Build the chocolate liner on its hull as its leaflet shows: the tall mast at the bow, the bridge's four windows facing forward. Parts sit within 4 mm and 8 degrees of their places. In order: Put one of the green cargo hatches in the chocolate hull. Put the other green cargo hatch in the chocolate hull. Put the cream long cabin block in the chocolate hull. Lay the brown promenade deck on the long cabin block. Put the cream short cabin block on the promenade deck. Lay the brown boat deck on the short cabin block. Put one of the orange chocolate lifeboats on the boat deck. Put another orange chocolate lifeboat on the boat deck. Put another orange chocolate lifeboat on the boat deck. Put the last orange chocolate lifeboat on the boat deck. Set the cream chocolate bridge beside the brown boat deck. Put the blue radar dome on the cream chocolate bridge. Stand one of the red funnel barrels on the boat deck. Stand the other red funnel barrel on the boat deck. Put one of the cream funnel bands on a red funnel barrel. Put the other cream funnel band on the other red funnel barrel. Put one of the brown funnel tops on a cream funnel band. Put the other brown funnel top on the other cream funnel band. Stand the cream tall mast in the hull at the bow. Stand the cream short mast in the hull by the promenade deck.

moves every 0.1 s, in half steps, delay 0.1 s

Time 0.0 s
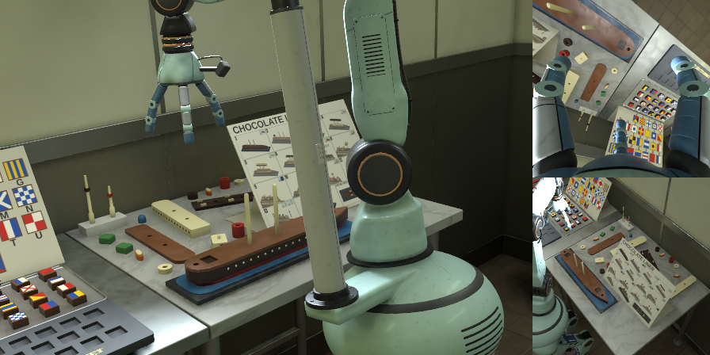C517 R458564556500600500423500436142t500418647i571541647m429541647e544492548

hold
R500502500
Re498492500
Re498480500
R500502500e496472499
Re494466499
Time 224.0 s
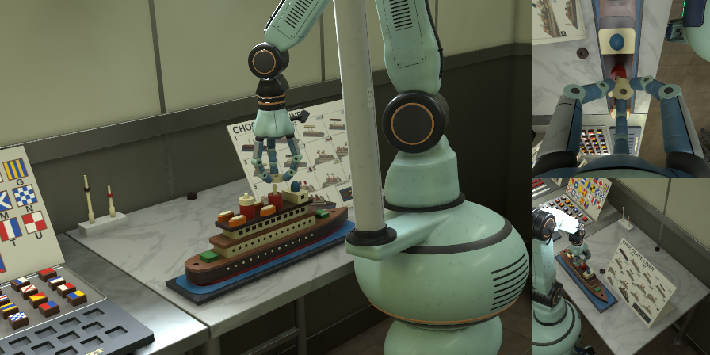C517 R501600583500600500515500401026t500481646i520511646m482511646e558474565

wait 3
R500500502
R497502503
R495504505500500502500
R495504505
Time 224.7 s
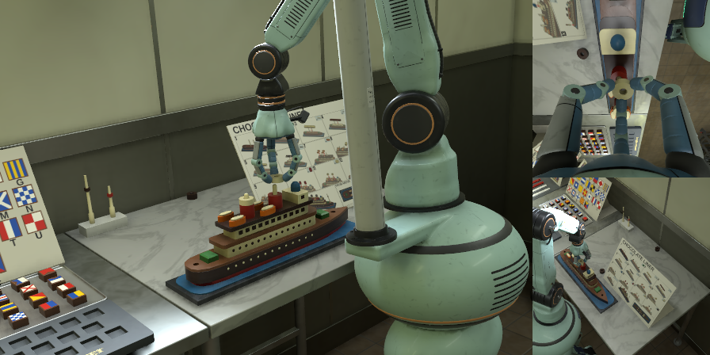C517 R500600583500600500515500401026t500481646i520511646m482511646e558474565

R495504503
R497506503
R498506501
R500506500
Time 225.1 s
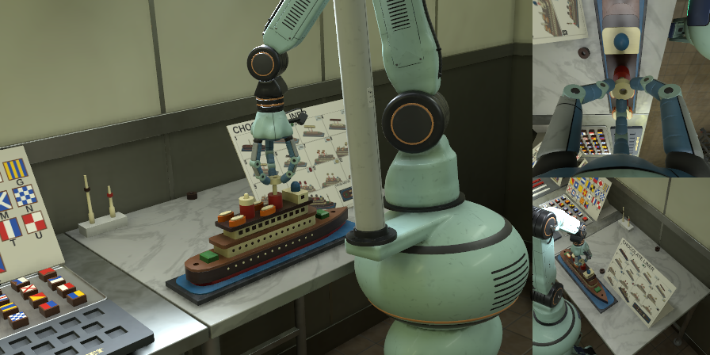C517 R499601584499600500515500401026t500481646i520511646m482511646e556474566

R500508500
R500510500
R500514500
R500518500
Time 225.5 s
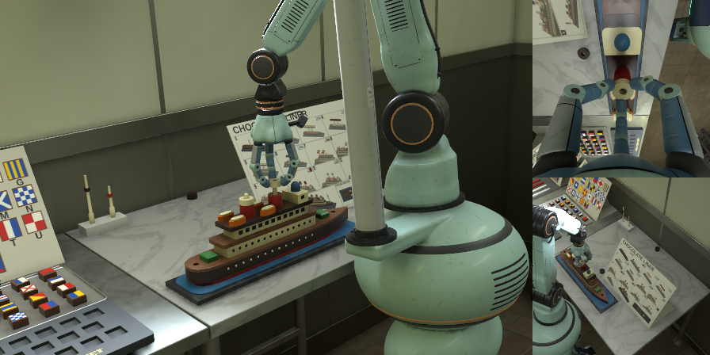C517 R499603584499600500515500401026t500481646i520511646m482511646e554475567

R500520500
R500518500
R500512500
R500506500
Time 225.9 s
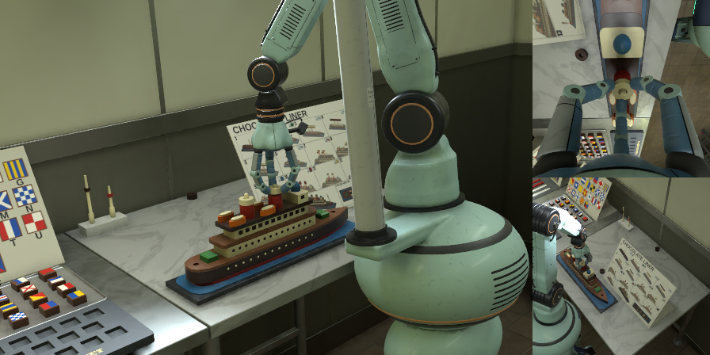C517 R499607584500600500515500401026t500481646i520511646m482511646e551475568

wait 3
Rt500505497i493497497m506496497
Rt500499500i499500500m501500500
Rt500498500i502501500m498501500
Rt500496500i504502500m497502500
R500502502t500489500i508505500m492505500
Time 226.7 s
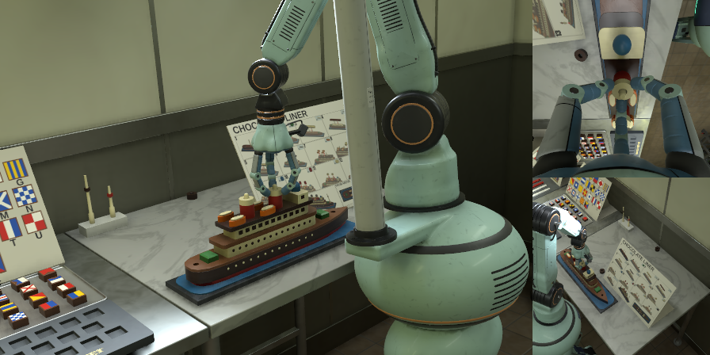C517 R499607584499600500515500401028t500480646i521512646m481511647e551476568

Rt500489500i508505500m492505500
R500500500t500493500i503502500m494503500
Rm498501500
R500494500
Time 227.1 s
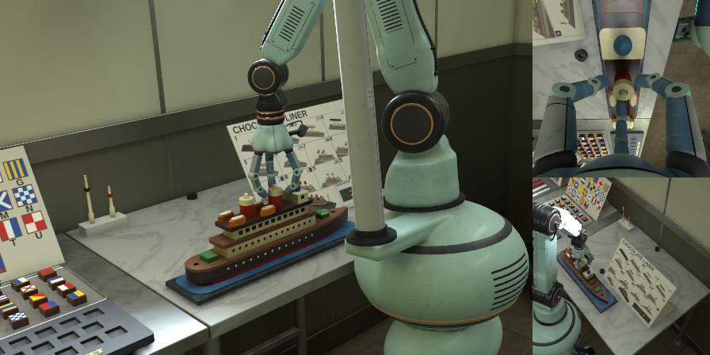C517 R499608584499600500515500401047t500469646i528516646m474516647e550476568

R500482500
R489468502
R472454506
R446462518500500498500
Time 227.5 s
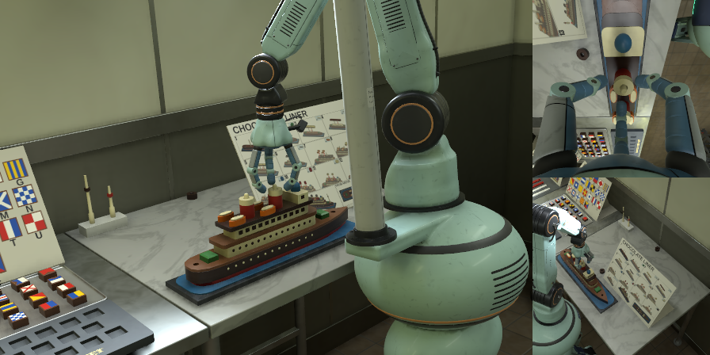C517 R498604585499600500515500401046t500469646i527516646m473516647e553475567

R419490530501498496500
R414528541501498496500
R428562551501500496500
R459582552501500496500
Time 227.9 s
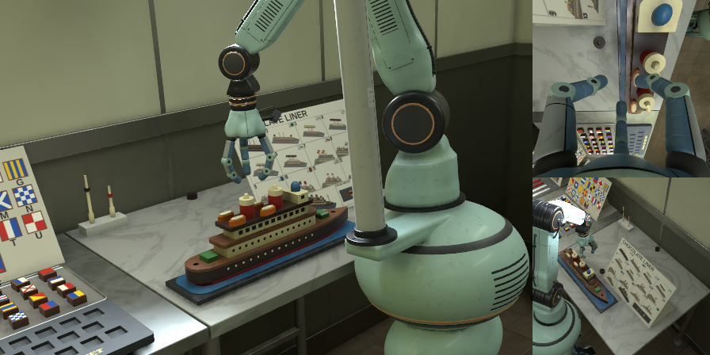C517 R483602591502600500515500401046t500469646i527516646m473516647e542478571

R486594550501498496500
R505598546503498497500
R517592541502500499500
R523576532502500499500
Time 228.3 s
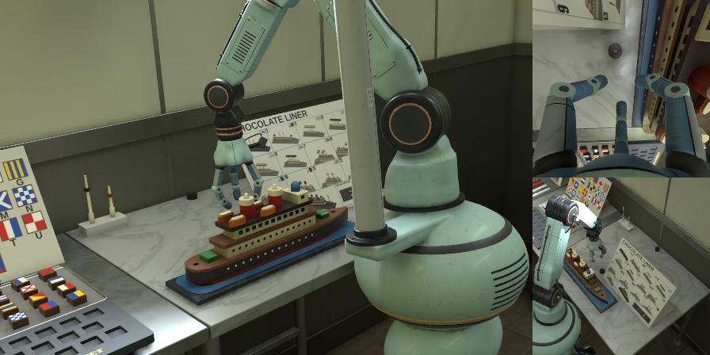C517 R479624603506600501516500401046t500469646i527515646m473516647e522492583

R523560524
R519542517
R514528511
R509518506
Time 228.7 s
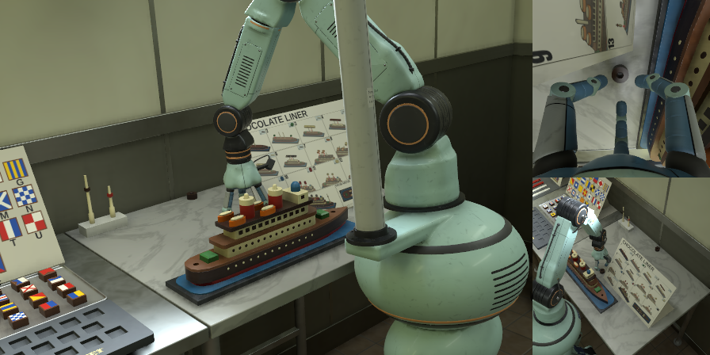C517 R483635608507600501516500401046t500469646i527515646m473516647e518497588

hold
R502502500
hold
hold
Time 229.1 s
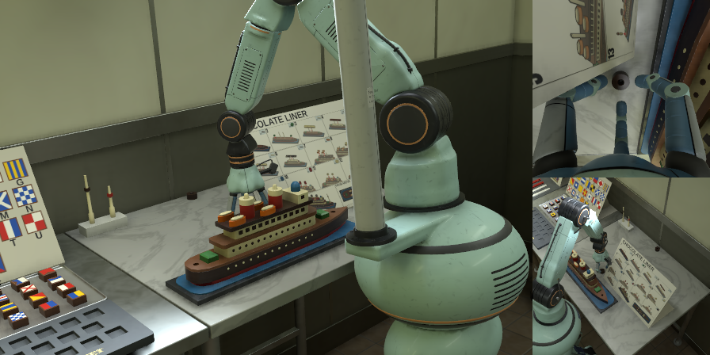C517 R484638608507600502516500401046t500469646i527515646m473516647e517498589

hold
R500506500
R500512500499500498500
R500520500
R500526500500500500500
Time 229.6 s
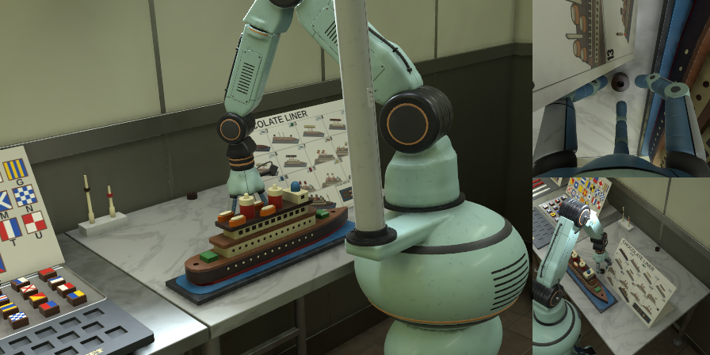C517 R484639608508600501516500401046t500469646i527515646m473516647e516499590

R500526500
R500522500
R500514500
R500508502
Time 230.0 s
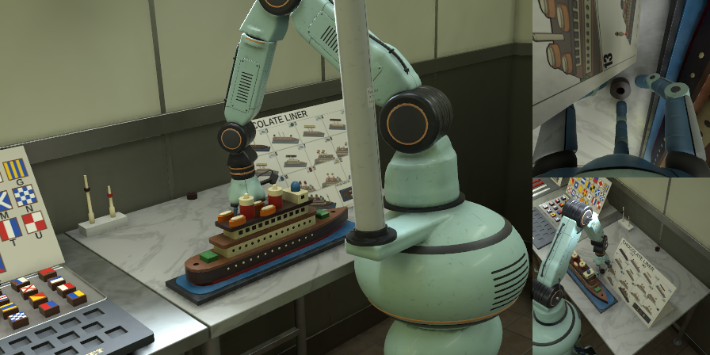C517 R484645608508600501516500401046t500469646i527515646m473516647e513502591

hold
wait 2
Rt500504500i496498500m504497500
hold
Rt500504500m504497500
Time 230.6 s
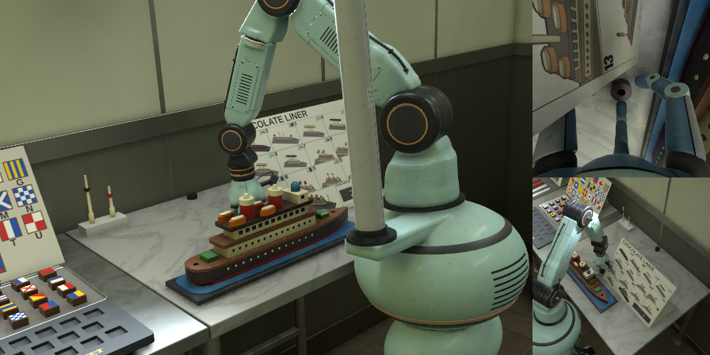C517 R484645609507600501516500401045t500470646i526515646m474515647e512503592

Rt500504500i496498500m504498500
Rt500504500i496498500m504498500
Rt500504500m504498500
Rt500504500i496498500m504498500
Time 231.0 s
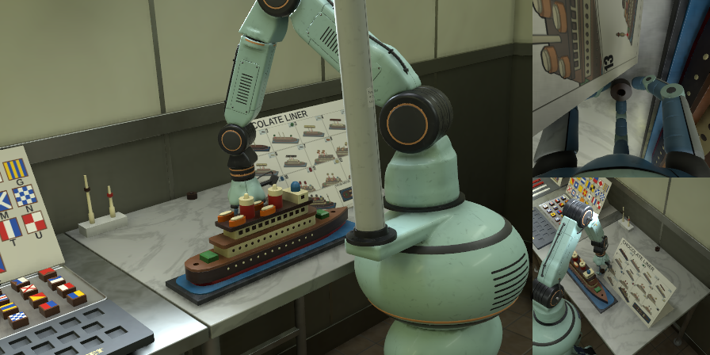C517 R484645609507600501516500401034t500475646i522513646m479512647e512503592

Rt500504500i497498500m504497500
Rt500499500i499499500m501500500
Rt500503499i496497498m505497498
Rt500507496i490494495m511494494
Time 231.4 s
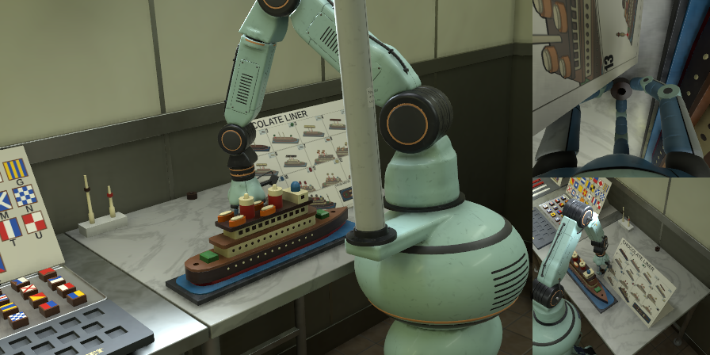C517 R484645609507600501516500401029t500477647i520512647m481511647e512503592

Rt500511495i487493493m514492492
R499494498m513492493
R497482497
R492464492500498500500
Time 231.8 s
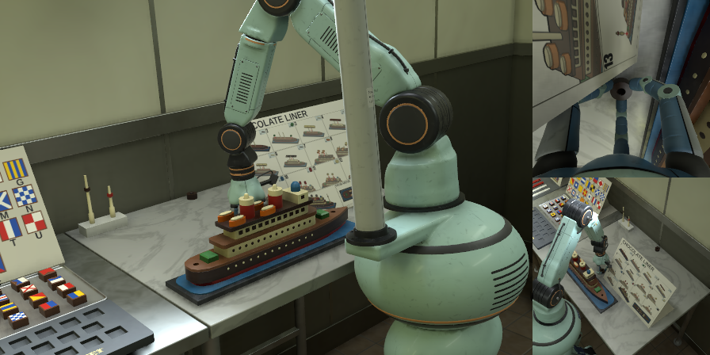C517 R484644608507600501516500401026t500479646i519510646m483510646e512503591

R482444481500496500500
R476424472500492500500
R475410465500488500500
R481402459498486500500
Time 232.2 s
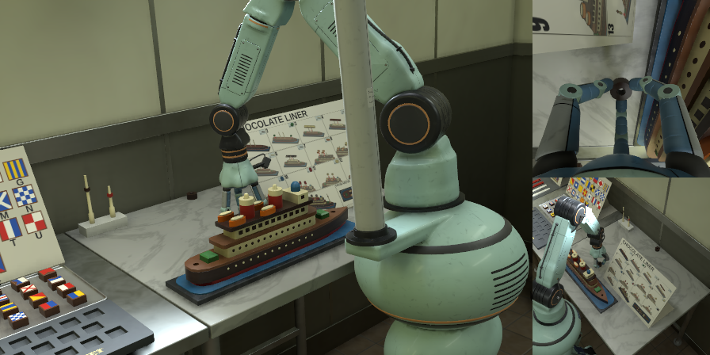C517 R480630604507600502521500402026t500478646i518510645m483510646e518495585

R492400455498486500500
R511402453498484500500
R532408452498484500500
R552424455499486498500
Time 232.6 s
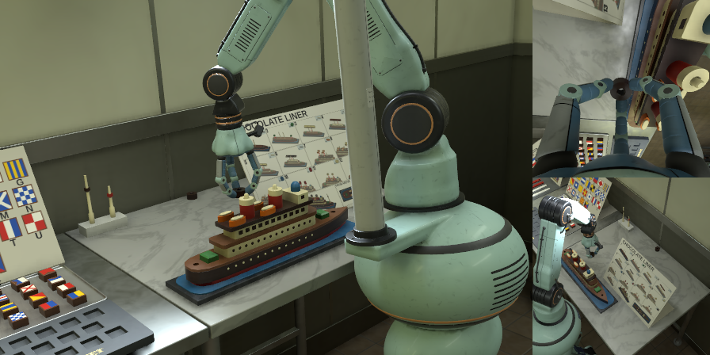C517 R481606592506600502533500406026t500479646i518510645m483510646e536481573

R567444458500488498500
R571468468500490500500
R565488476498492500500
R548504487
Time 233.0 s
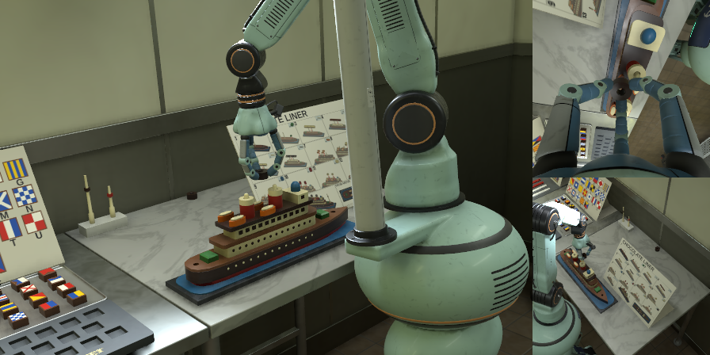C517 R494597585505600503540501408026t500479646i518510645m483510646e550475567

R528510494499498498500
R513508499
R504504499
Rm511492494
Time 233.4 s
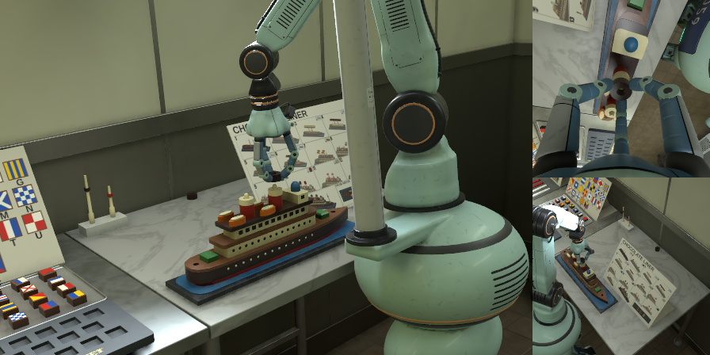C517 R500599584506600503541500409026t500479646i518510645m483510646e555474566

hold
hold
hold
R500502500
R500504498
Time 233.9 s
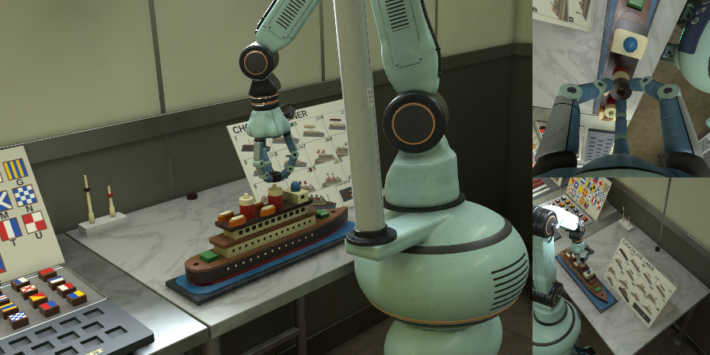C517 R500599584507600503541500409026t500478646i518510645m482510646e555474566

R500508498
R500510498
R500508498
R498508500502500500500
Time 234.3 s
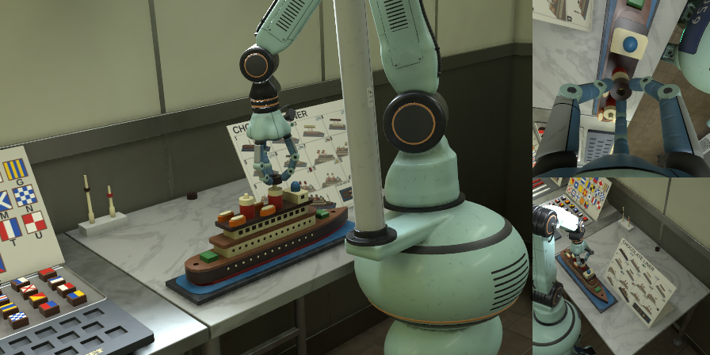C517 R500601584507600503541500409026t500478646i518510645m482510646e554475566

R500508500
R500508500
R500510500
R500512500
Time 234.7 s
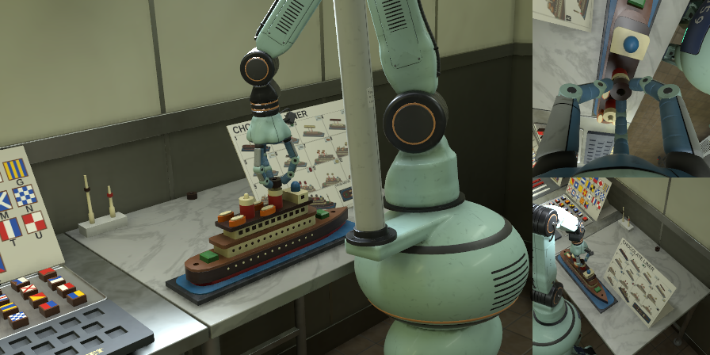C517 R499602584506600503541500409026t500478646i518510645m482510646e552475566

R500510500
hold
R502504500
hold
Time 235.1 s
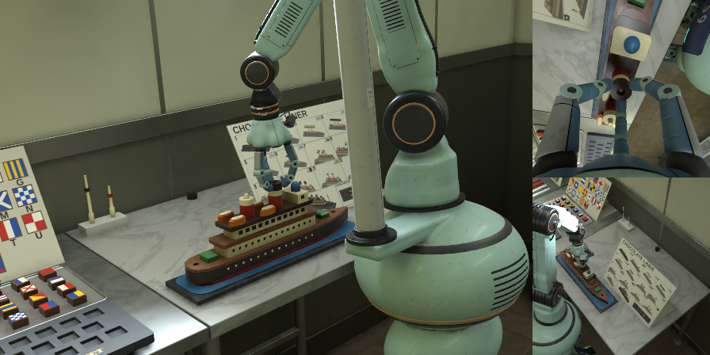C517 R500604584506600503541501409026t500479645i518510645m482510646e551475567

hold
Rt500507497i491495496m509494496
Rt500502499i497498499m503498499
Rt500499500i501501500m499500500
Rt500497500i503502500m497502500
R500502500t500495500i504503500m496502500
Rt500489500i510506500m490506500
R500500500t500491501i508505501
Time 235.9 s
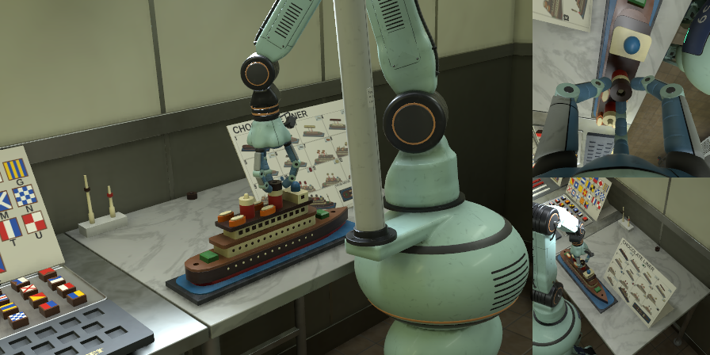C517 R500604584506600503541500409034t500474646i521513645m479512646e551475567

hold
hold
hold
R500498500
R500490500
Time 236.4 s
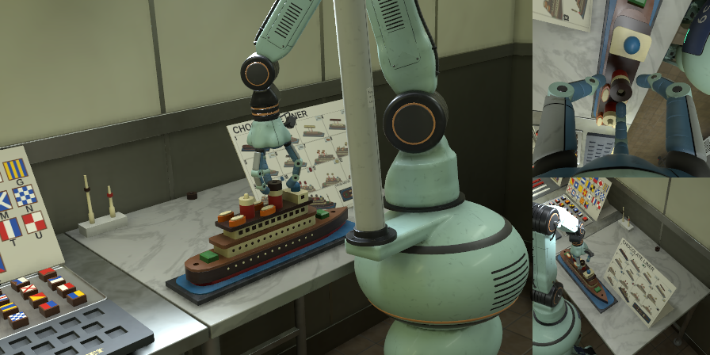C517 R500604584506600503541500409051t500466646i528517646m471516646e551475567

R500478502i501500500
R494470509
R487468522498500501500
R475476544497500505500
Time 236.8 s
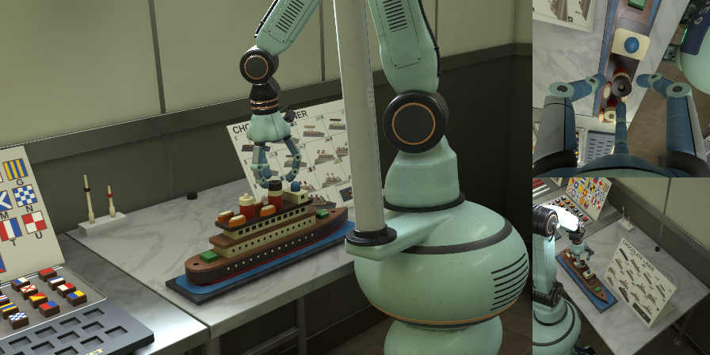C517 R499599585506600503541500409051t500466647i529517646m471517646e554475566

R467490560496500509500
R467502560496500507500
R474508547499500506500
R485510529
